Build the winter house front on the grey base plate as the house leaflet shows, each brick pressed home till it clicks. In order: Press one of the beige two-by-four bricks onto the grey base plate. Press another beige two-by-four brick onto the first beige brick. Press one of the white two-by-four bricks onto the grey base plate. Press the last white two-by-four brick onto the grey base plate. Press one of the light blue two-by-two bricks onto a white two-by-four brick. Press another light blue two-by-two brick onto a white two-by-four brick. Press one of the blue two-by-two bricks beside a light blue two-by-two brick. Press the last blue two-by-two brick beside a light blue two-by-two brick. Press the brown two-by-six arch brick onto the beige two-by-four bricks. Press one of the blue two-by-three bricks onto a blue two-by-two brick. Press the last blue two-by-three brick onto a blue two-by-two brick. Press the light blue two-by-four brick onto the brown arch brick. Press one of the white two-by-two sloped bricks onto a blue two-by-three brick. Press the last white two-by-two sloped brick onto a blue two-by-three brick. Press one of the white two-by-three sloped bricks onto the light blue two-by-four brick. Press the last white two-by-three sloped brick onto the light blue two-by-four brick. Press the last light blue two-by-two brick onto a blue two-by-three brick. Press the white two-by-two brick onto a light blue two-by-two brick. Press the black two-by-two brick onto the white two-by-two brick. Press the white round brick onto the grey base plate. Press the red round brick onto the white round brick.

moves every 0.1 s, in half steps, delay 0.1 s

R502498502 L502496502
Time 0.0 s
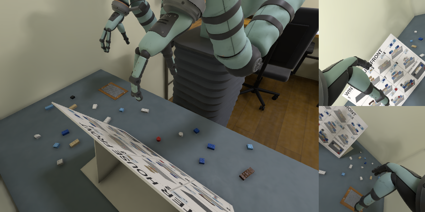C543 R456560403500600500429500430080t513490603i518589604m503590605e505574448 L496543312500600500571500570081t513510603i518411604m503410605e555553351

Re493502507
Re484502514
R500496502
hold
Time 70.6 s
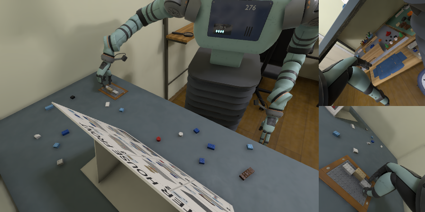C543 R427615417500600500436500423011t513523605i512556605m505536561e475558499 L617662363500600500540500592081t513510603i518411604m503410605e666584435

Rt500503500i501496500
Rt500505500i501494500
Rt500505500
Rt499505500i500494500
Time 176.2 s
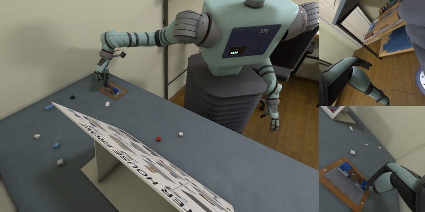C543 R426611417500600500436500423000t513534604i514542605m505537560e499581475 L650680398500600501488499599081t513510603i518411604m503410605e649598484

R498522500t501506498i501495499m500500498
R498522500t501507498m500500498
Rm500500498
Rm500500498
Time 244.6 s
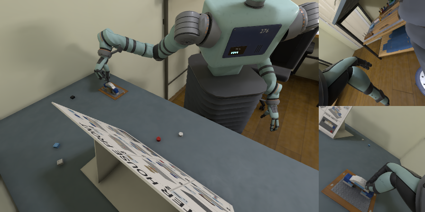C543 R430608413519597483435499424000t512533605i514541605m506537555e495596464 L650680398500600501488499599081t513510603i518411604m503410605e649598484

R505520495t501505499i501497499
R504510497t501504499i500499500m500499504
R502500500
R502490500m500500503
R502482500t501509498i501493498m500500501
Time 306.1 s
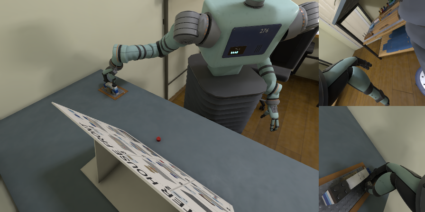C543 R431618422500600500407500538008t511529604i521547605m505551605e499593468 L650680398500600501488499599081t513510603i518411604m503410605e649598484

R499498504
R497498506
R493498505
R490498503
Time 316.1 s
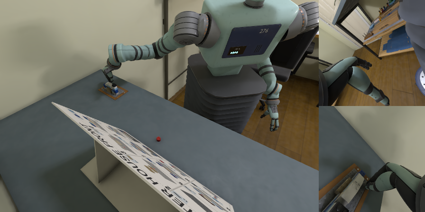C543 R431615423500600500421500562000t512534606i514541605m505538555e493593465 L650680398500600501488499599081t513510603i518411604m503410605e649598484

R502450500m500499504e471432526
R502462500t500501499i500499500m500499504
R502482500t500495500i499505501m500500503
Rt500488500i499511500m500500503
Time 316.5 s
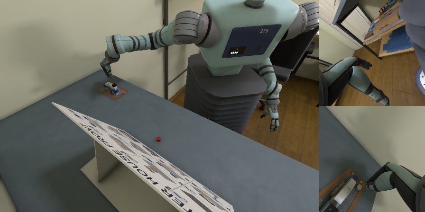C543 R431606423500600500421500562000t512535605i514545606m505536559e488581469 L650680398500600501488499599081t513510603i518411604m503410605e649598484

Rt501486499i499514499m500500503
Ri499511498
hold
Ri500502500
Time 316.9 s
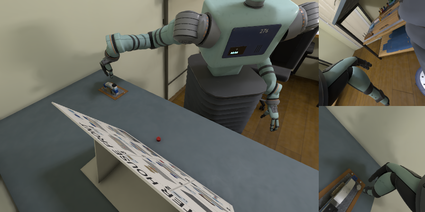C543 R431605423500600500421500562011t513523605i513556605m505536562e487581470 L650680398500600501488499599081t513510603i518411604m503410605e649598484

Rt500499500
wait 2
Rt500499500i500502500
Rt500493502i501509502m499501510
Rt499482502i501519502m498509527
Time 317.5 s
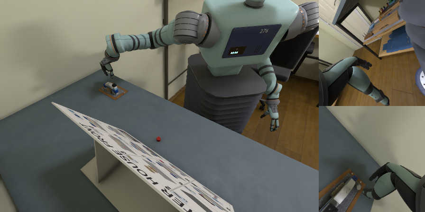C543 R431605423500600500421500562015t513520604i513560605m505536563e487581470 L650680398500600501488499599081t513510603i518411604m503410605e649598484

Rt500474500i503523500m498533540
Rt500476497i506521497m500550532
Rm501541516
Ri504507498m502526502
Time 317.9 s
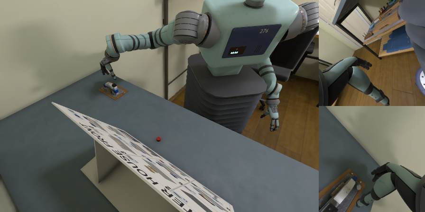C543 R431605423500600500421500562072t513494604i517585606m503572605e487581470 L650680398500600501488499599081t513510603i518411604m503410605e649598484

Rm501511499
hold
hold
hold
R505482495t500510501i500495501m500493500
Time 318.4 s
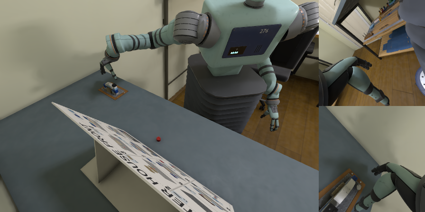C543 R431605423500600500421500562080t513489603i520589604m505589605e487581470 L650680398500600501488499599081t513510603i518411604m503410605e649598484

R509468489500496500500t500516501i500489501m500487500
R513470480500482500500t500516501i500488501m501487501
R517478474500466500500t500513500i500488500m501487500e513536492
R522486469500452500500t500513500i500489500m500488500e525568478
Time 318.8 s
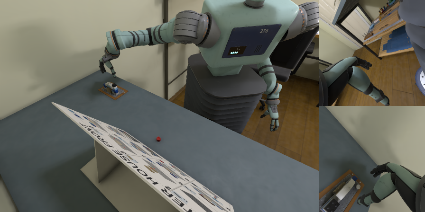C543 R433601420500600500418500557063t513503604i520579606m505579605e486576471 L650680398500600501488499599081t513510603i518411604m503410605e649598484

R525492464500442500500t500513500i500489500m500488500e535580473
R529496464500436500500t500506500i500489500m500488500e538578469
R530496468500438500500t500504500i500489500m500495500e539564473
R523496479502454500500t500503500i500495500m500495500e528542484
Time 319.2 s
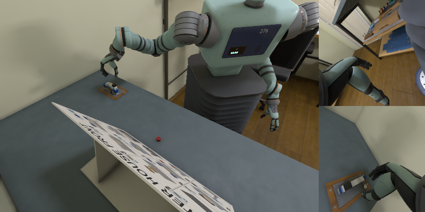C543 R438599413500600500402500518036t513516604i520566606m505564605e493592465 L650680398500600501488499599081t513510603i518411604m503410605e649598484

R515498488502470500500i500496500m500497500e516514496
R509500491500478500500t500499500m500499500e511482521
R505494489498482502500t500504499i500496499m500498499e505412566
R507494491500482500500t500502500i500499500m500499500e498316605
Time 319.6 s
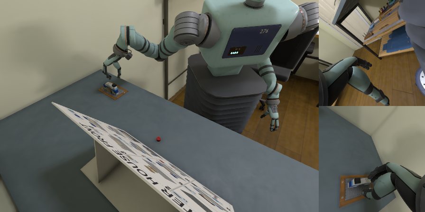C543 R442599410500600500400500491029t513518605i520559606m505560605e497595465 L650680398500600501488499599081t513510603i518411604m503410605e649598484

R514498498500482498500t500503500i500498500m500498500e501300585
R516500500499480496500t500505500i500498500m500497500e510380541
R520500487497464496500t500499500i500501500m500500501e522460515
R526496480498444498500t500499500m500501500
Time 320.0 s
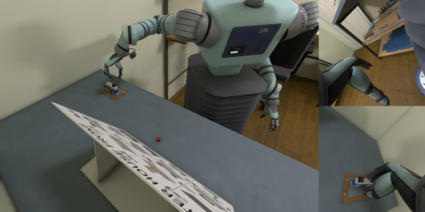C543 R444599409500600501403501476023t513521604i520557605m505558605e497562481 L650680399500600501488499599081t513510603i518411604m503410605e649598484

R534498481500434500500
R538498483500434502500e531522504
R536498483498434502500e525552493
R534498481500432500500e514570486
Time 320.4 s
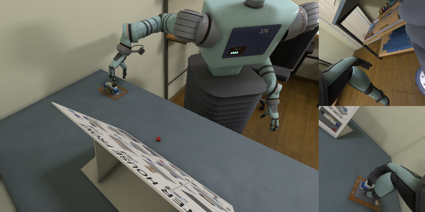C543 R451599405500600501423500436025t513520604i520559605m505559605e504564483 L650680398500600501488499599081t513510603i518411604m503410605e649598484

R534498483500432498500e499564480
R534498483500432498500e490534487
R536498485502432500500e480516489
R536500485502432500500e474518485
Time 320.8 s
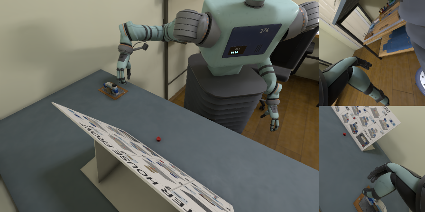C543 R458599401500600500465500406026t513520604i520559605m505559605e505576480 L650680398500600501488499599081t513510603i518411604m503410605e649598484

R536498483500432500500e468510484
R534496483500432500500e462496489
R534498481502432500500e452488486
R536498479502434500500e449490483
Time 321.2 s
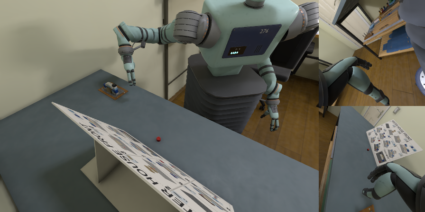C543 R466599398499600500517500401026t513520604i520559605m505559605e499578477 L650680398500600501488499599081t513510603i518411604m503410605e649598484

R535498475500434498500
R532498471500432498500
R532498467502432500500
R531498463502434500500e427490453
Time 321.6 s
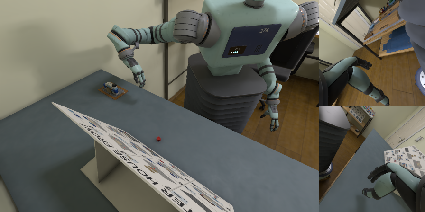C543 R474599393500600500564500423026t513520604i520559605m505559605e486575472 L650680398500600501488499599081t513510603i518411604m503410605e649598483

R528496456500434500500
R525496446500436500500
R522498422500454500500
R516498395500476498500
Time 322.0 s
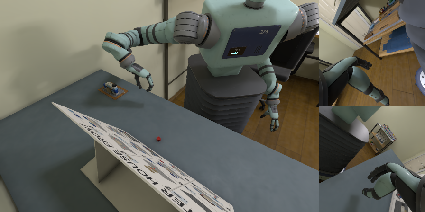C543 R480599383499600501593501464026t513520604i520559605m505559605e469571458 L650680398500600501488499599081t513510603i518411604m503410605e649598484

R512496377
R507496370498500500500
R513496373
R524498380e476498382
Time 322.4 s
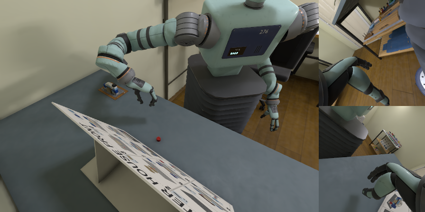C543 R483600358500600501597500475026t513520604i520559605m505559605e454570431 L650680398500600501488499599081t513510603i518411604m503410605e649598484

R535508398e490510398
R540524422e500516423
R532540451e506526455
R519548475e511538478
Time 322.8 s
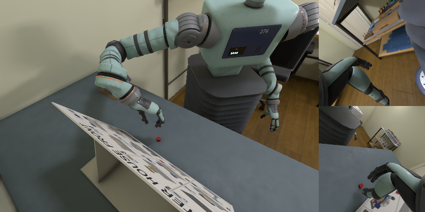C543 R490603336500600502597501475026t513520604i520559605m505559605e451570408 L650680398500600501488499599081t513510603i518411604m503410605e649598484

R511542490
R506530497
R504514501
R502502502
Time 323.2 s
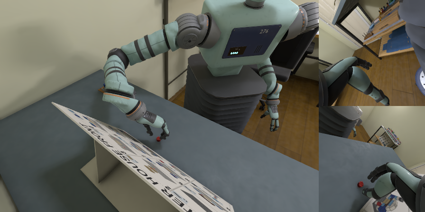C543 R493612332500600501597500475026t513520604i520559605m505559605e453576405 L650680398500600501488499599081t513510603i518411604m503410605e649598484

hold
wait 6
R503496504
hold
hold
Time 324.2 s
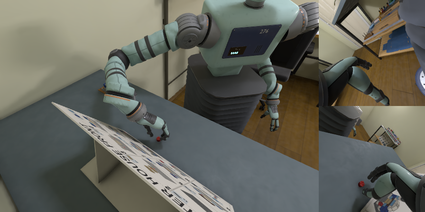C543 R493613332500600500597500474026t513520604i520559605m505559605e454577405 L650680398500600501488499599081t513510603i518411604m503410605e649598484

R505506509500524500500
R510518515500546500500
R508518511498534502500
R503516504498512502500
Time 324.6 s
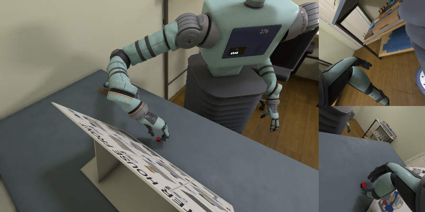C543 R494615334500600501591500458026t513520604i520559605m505559605e454579411 L650680398500600501488499599081t513510603i518411604m503410605e649598484

R502514502500502500500
R502508500t500502500i500497500m500498500
Rt500505500i500495500m500495500
R500498502i500495500
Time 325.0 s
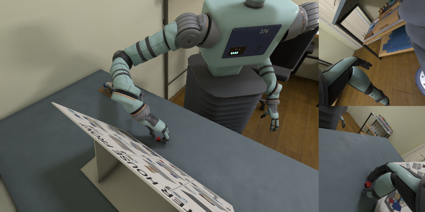C543 R494619334500600500588500453025t513521604i520558605m505559605e455581412 L650680398500600501488499599081t513510603i518411604m503410605e649598484

Rt500504500i500495500m500495500
Rt500504500i500495500m500495500
Rt500504500i500495500m500495500
Rt500504500i500494500m500495500
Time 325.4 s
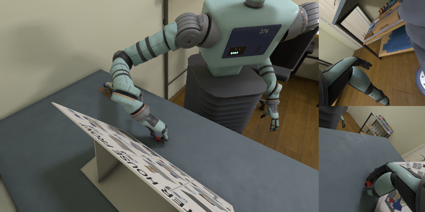C543 R494619334500600500588500453014t513526604i520552606m505552605e455581412 L650680398500600501488499599081t513510603i518411604m503410605e649598484

Rt499500500i500497500m500499500
Rt500505499i500497499m500498499
R502498502t501511497i499496498m500496498
Rt502515495i499495497m499494497
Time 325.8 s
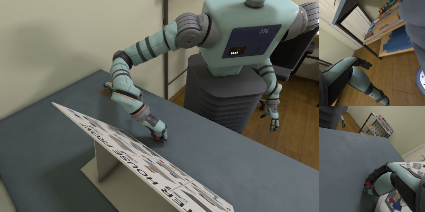C543 R494619334500600500588500453011t512526605i520549606m506550606e455581412 L650680398500600501488499599081t513510603i518411604m503410605e649598484

hold
Rt502514495i499493497m499493497
Rt501513496i499492498
hold
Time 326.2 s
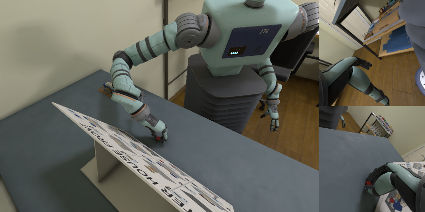C543 R494619334500600500588500453008t513529604i520549605m505550605e455581413 L650680398500600501488499599081t513510603i518411604m503410605e649598484

R502494502i498492498
R502482502
R500466502
R499448504e490476499
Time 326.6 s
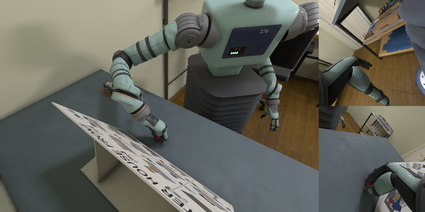C543 R494618334500600500588500453007t513529604i520548605m505550605e455581412 L650680398500600501488499599081t513510603i518411604m503410605e649598484

R495434511
R482424531
R467426553
R448454580
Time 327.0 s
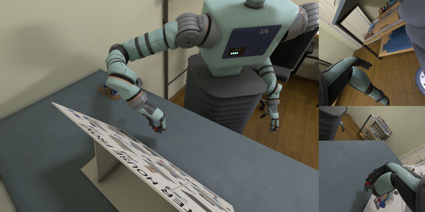C543 R491605337500600500588500453007t513529604i520548606m505550605e453573415 L650680398500600501488499599081t513510603i518411604m503410605e649598484

R433484600
R428496609
R428498609502502500500e539502598
R433498600502510500500
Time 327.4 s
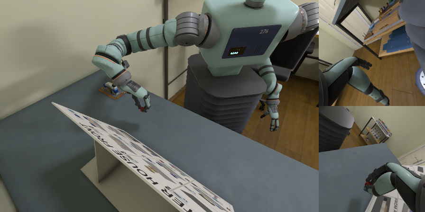C543 R478599357500600499588500453007t513529604i520548606m505550605e456571436 L650680398500600501488499599081t513510603i518411604m503410605e649598484

R438498591502522502500
R450498575502540502500
R462498560502558500500
R468498549502566500500e558516559
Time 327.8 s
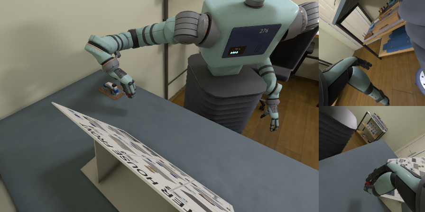C543 R464599376500600499579499438007t513529604i520548606m505550605e466571454 L650680398500600501488499599081t513510603i518411604m503410605e649598484

R472498544502568502500
R473498542500566502500
R473498540500566500500
R475498540500566500500e555510535 Le500498500
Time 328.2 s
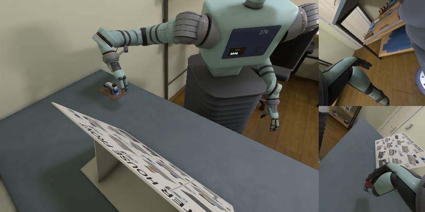C543 R456599386500600500538500408007t513529604i520548606m505550605e479574467 L650680398500600501488499599081t513510603i518411604m503410605e649598484

R475496538500566500500e554514529
R477496535500566500500e551528517
R477498535500566500500e546528510
R477498535500566500500e540510513
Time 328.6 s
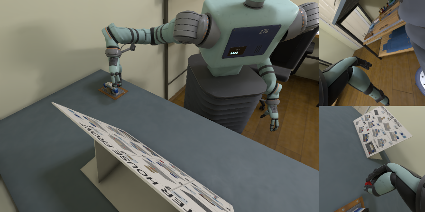C543 R450599395500600500488500401007t513529604i520548606m505550605e491578473 L650680398500600501488499599081t513510603i518411604m503410605e649598484

R477498535500568502500e534498514
R477498535502568502500e528502510
R477496535500566500500e520518497
R477496535500566500500e513520494
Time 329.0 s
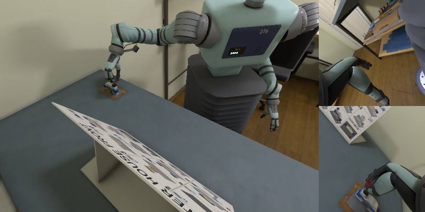C543 R445599403500600500440500420007t513529604i520548606m504550605e499579476 L650680398500600501488499599081t513510603i518411604m503410605e649598484

R475498536500566500500
R475498536500566500500e499492504
R475498538502566500500t500513495i498492497m501493497e491506495
R475498538502566500500e485504494
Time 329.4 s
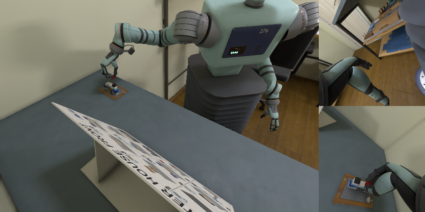C543 R439599411500600499409500459007t513529604i520548606m504550605e501581476 L650680398500600501488499599081t513510603i518411604m503410605e649598484

R473502536500566500500e479492497
R476512533500560500500e479488497
R480520529502554502500e481492496
R487528522502548502500e483502490
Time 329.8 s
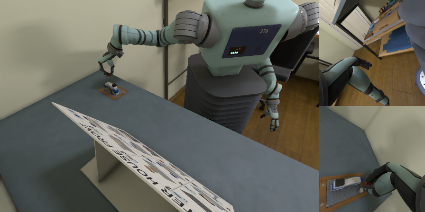C543 R433601419500600499400500507008t512528604i520548605m506550605e497580475 L650680398500600501488499599081t513510603i518411604m503410605e649598484

R492534513500540500500
R495538507500526500500
R497540505500512500500
R499534504500504500500
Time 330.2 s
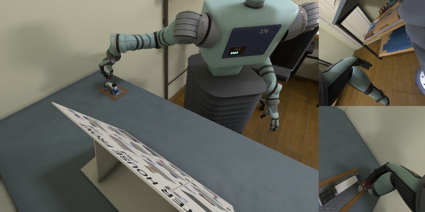C543 R430608423500600500407500536008t512528604i520548605m506550605e495583473 L650680398500600501488499599081t513510603i518411604m503410605e649598484

R500526502
R502516500
R502508498
hold
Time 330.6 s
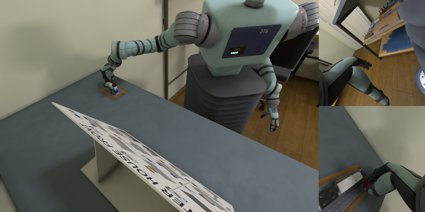C543 R430615423500600500407500538008t512528604i520548605m506550605e497587472 L650680398500600501488499599081t513510603i518411604m503410605e649598484

hold
Rt502514496
hold
hold
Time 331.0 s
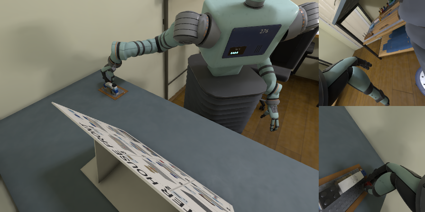C543 R430616423500600500407500538008t512528604i520548605m506550605e498587471 L650680398500600501488499599081t513510603i518411604m503410605e649598484

hold
hold
R500498498
hold
Rt503514495
